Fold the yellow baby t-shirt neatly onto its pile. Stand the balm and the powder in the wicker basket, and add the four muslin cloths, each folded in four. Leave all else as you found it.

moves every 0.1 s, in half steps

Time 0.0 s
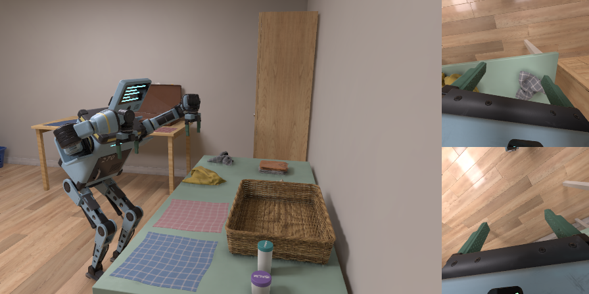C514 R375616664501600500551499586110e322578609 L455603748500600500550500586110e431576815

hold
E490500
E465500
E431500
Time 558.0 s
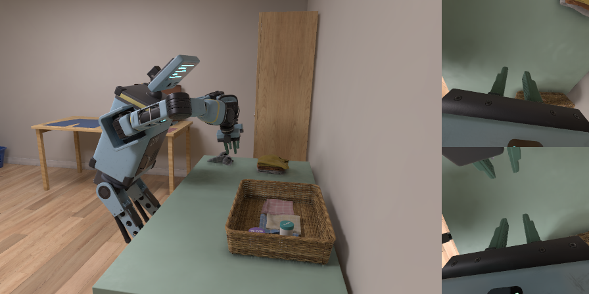C514 R513605649519594528597486481030e455537574 L518606671511598484597486481030e493549754

B484533500
B485531500
B485529500
B486527500
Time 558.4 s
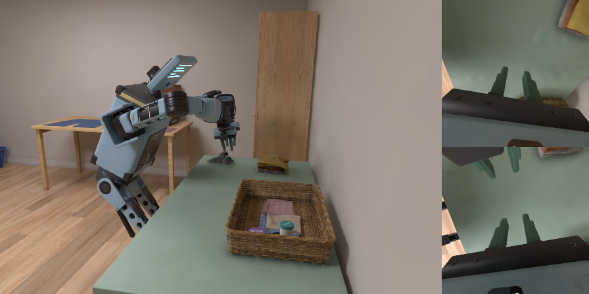C514 R510606663519594528597486481030e451537589 L514606685511598484597486481030e489549768

B488525500
B490522500
B491519500
B492516500
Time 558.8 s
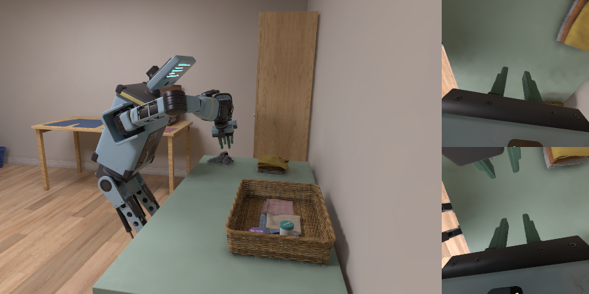C514 R507605674519594528597486481030e449537599 L511606696511598484597486481030e486549779

B493513500
B495509500
B497506500
hold
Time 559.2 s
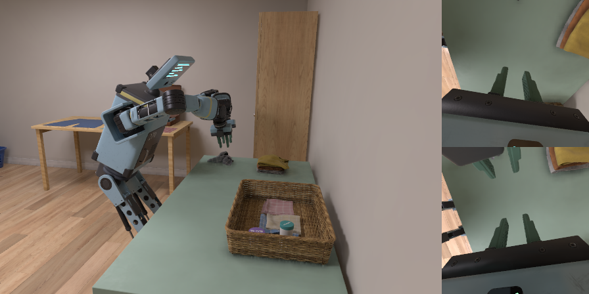C514 R505605678519594528597486481030e447537604 L510605701511598484597486481030e485549783

hold
hold
hold
hold
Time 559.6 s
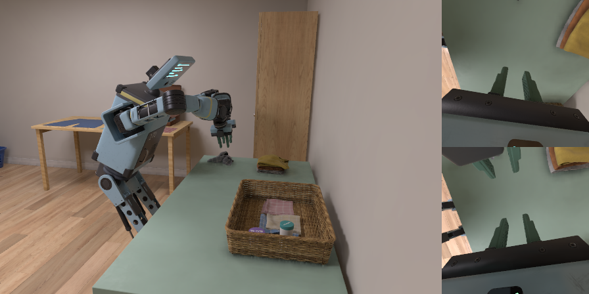C514 R505605678519594528597486481030e447537604 L510606700511598484597486481030e485549783

R495500497506502499500 L502500510500486502500
R491498494512502500500 L504500520499472504500
R488498492514502499500 L505500524499466506500
R489498494514502497500 L505502524499466506503
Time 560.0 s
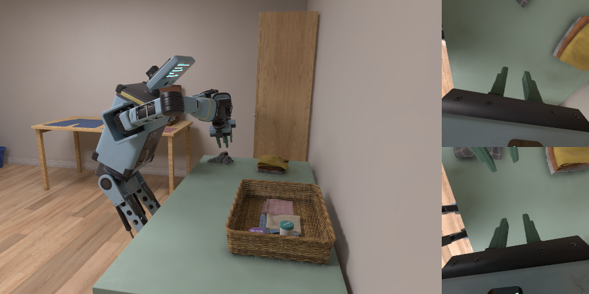C514 R504605677520592534597487479030e445538600 L510606704511598486599488497030e484549786

R489498494514504497500 L505502524501466504500
R489496494514504499497 L503502524501466504500
R489496494514502499500 L502500522499468506500e495494515
R489498494514502499500 L504502522499468506500e494490513
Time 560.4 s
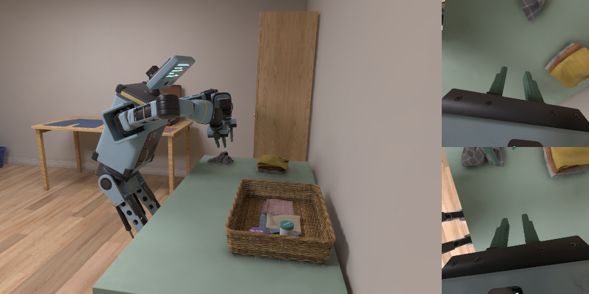C514 R501604676522588542596488475027e441541593 L511606709511599488597492522033e484549789

R489498494514504499500 L504502522499466506500e496492509
R489498494514504499500 L502504522499466506500e496500513
R489498494514502499500 L504502522501466504500
R487498496514502499500 L504504522501466504500
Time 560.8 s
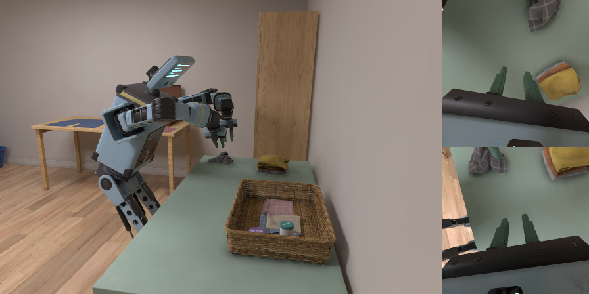C514 R499604674524583551595490472027e437544588 L512607714510599490589496546033e483548791

R489496496514502497500 L504502520499466506500
R489498498516502497497 L502504520499466506503
R489498498514504499497 L502504518499468506500
R489496496514504499500 L502502518501468506500
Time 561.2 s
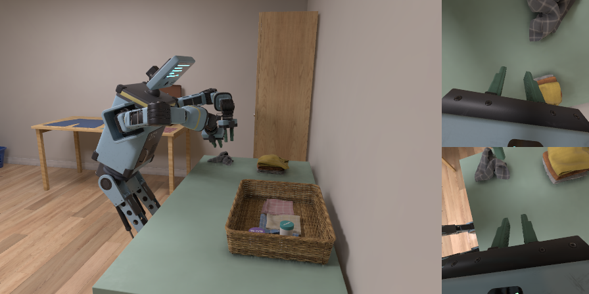C514 R497603674526577559595492469024e433548583 L512607718508599492575500566036e482548794

R487496498514502499500 L502502518501466506500
R490498500514502497500 L501504516499466504500e496494509
R490496500513504495500 L503506516498466502500
R490496500511506492500 L503504516500466502500
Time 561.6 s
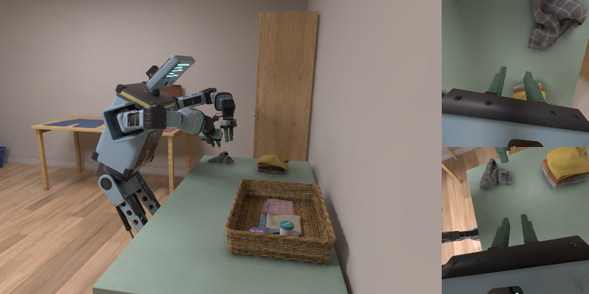C514 R494602673529570566594493466024e429551579 L513608721506600493556502583036e481547796

R490500500511506492500 L501508516501466504500
R492496500510506490500 L501508516500466502503
R491498498510506490500 L501510516500466502500
R492496500510504490500 L501510514500464502500
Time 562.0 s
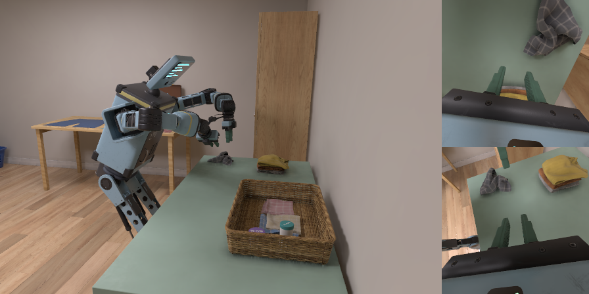C514 R492602673537562569591489461024e425552575 L513610725506600495532502595039e481548798

R492496500511504492500 L501512514500464502500
R492496500511506492497e484496491 L501514516500466502500e499498506
R490496500511506492500 L501516516498466502500e496496509
R490496500510506490500 L501516514498466502500
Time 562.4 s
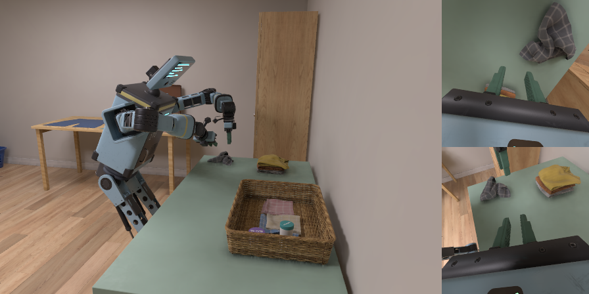C514 R490601673543554572589486457021e421552573 L513613728506600497507503600039e480548799

R490496500510506490500 L501518514501466504500
R490496500511506492500 L500518512501466504500
R490496500511504492500 L501518514500464502500
R490498500510504490500 L499520515500464502503
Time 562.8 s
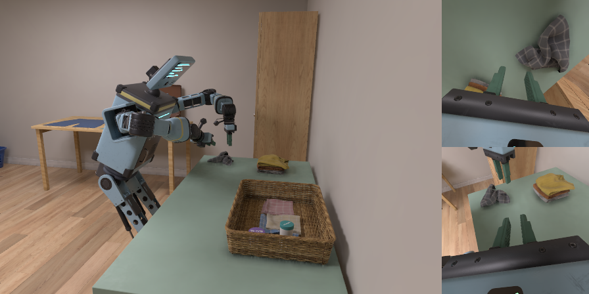C514 R488600673550545574586484452021e418557570 L513616731504600498481503598039e480550801

R488496502510506490500 L498522513500466502500
R490496500510506490500 L498522513500466502500
R492496500510506490500 L500522512500466502500
R492496500510506490500 L500524512500466502500e499506504
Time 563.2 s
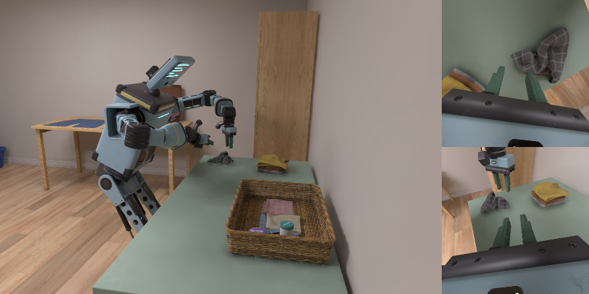C514 R486599673556536575583482447021e413569568 L513621734503600499456502590042e480552802

R490496500511506492500 L498526511500466502500e499506504
R490496500510504490497 L498524511500464502500e499504504
R488496502510504490500 L498526511498464502500
R488496502510506490500 L498526511498466502503
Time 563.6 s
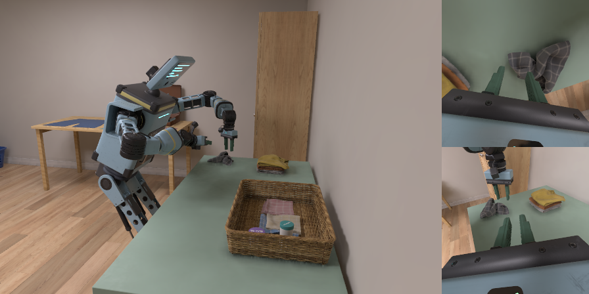C514 R484599673561526575580480443018e408579567 L513627736501600500434501575042e479553803

R491494504510506490500 L498524511500466502500
R492496502511506492500 L498526509500468502500
L499516504500480502500
hold
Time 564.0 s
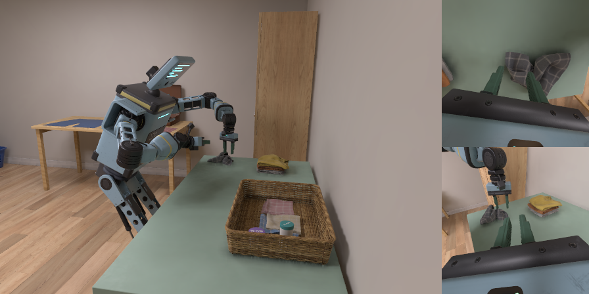C514 R482598673565518574576480438018e405587567 L512632738500600500419500559045e479556804

R500500500500500498500 L500500500
hold
R498500500
hold
hold
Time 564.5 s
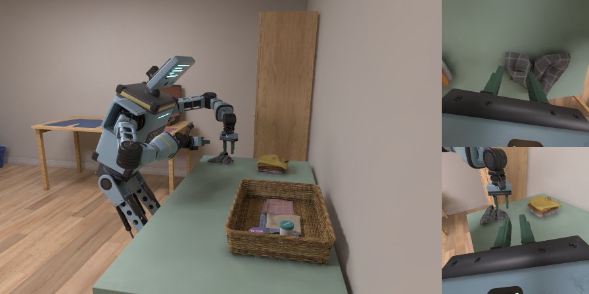C514 R482598673565518574576479438018e404587567 L512632738500600500419500559045e480556804

hold
hold
hold
R504500497
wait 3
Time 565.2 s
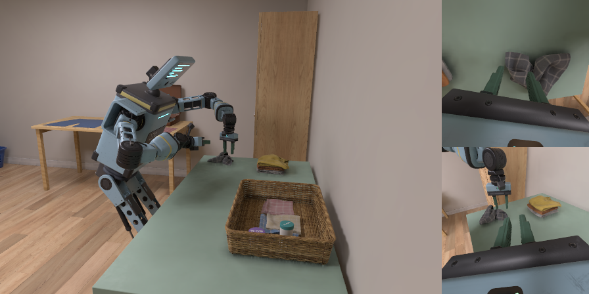C514 R482598673565518574576479438018e404587567 L512632738500600500419500559045e480556804

L497520495500494500497
L491542487500488500500
L491550487500486500500e509516484
L496544491500488498500
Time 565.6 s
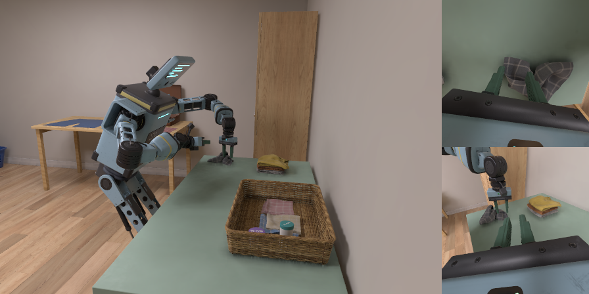C514 R482598673565518574576479438018e404587567 L511638736500600500415500553042e481559802

L497538496500492498500
L498536500
L501532504
L503528505
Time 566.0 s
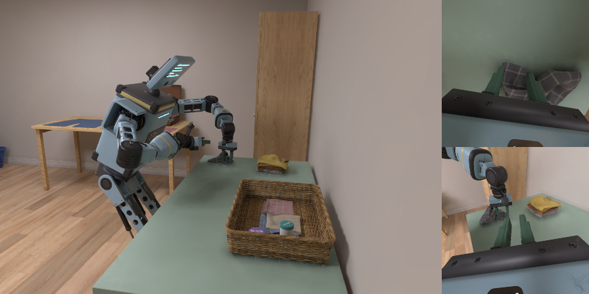C514 R482598673565518574576479438018e404587567 L511646736501600500414500550042e482562800

L503516504498500500497
L500506500498500500508
L500500500500500500490
hold
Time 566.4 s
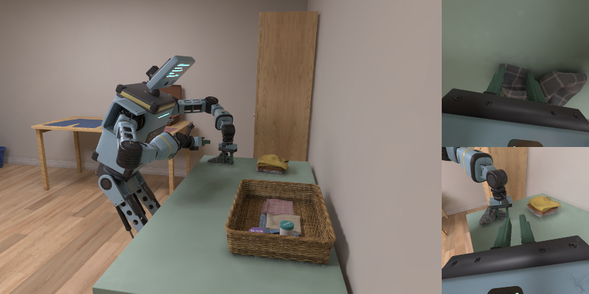C514 R482598673565518574576479438018e404587567 L511648736500600500414501550032e482564800

L502500500500500500509
hold
hold
hold
hold
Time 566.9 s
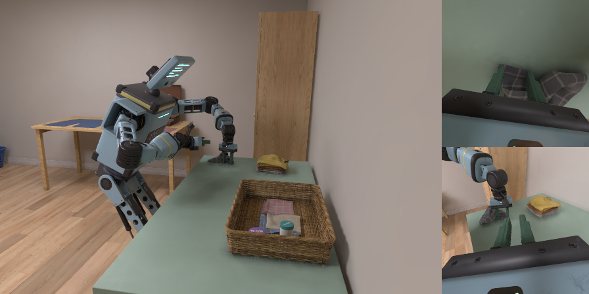C514 R482598673565518574576479438018e404587567 L512648736500600500414501550041e482564800

L500504500
L500508500
L500510500
L498508500
L498510500
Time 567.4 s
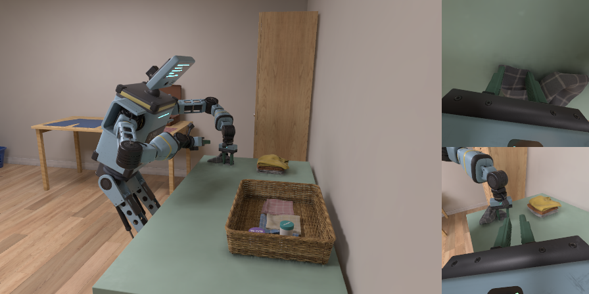C514 R482598673565518574576479438018e404587567 L512649736501600500414501550041e482564800

hold
hold
L498508500500500500492
hold
hold
